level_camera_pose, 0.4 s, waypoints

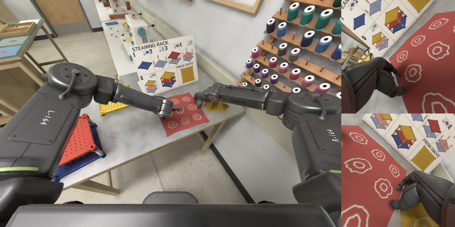R 164 551 499, 0 100 0, -36 0 93, 17, tips 13 19 104, 13 60 105, 5 36 62, -8 34 55, -18 33 50. L -50 551 414, 0 100 0, 36 0 -93, 17, tips 13 -19 105, 13 -60 105, 6 -36 63, -8 -34 56, -18 -33 50. Base. Head 0 52. Camera 564, 0 79 61, 100 0 0
R541638375500600500464500593017t500500500i500500500m500500500r500500500l500500500 L487638353500600500536500407017t500500500i500500500m500500500r500500500l500500500 B500500500 E500500

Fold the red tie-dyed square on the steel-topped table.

R541639374500600500464500593017t500499500i500499500 L488639353500600500536500407017i499500500r500501500l501500499
